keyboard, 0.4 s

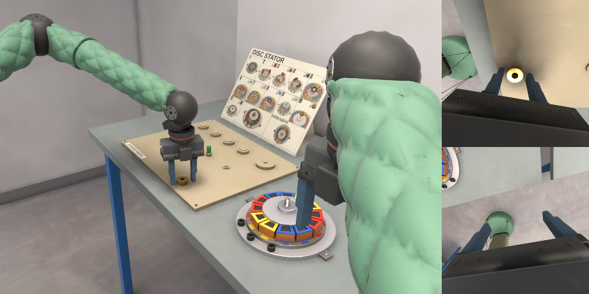R 151 314 382, 0 100 0, 57 0 -82, 110. L -97 559 944, 0 100 0, 95 0 32, 47. Camera 1437, 1 44 90, 100 -2 0

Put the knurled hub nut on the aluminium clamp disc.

L> f1 x45
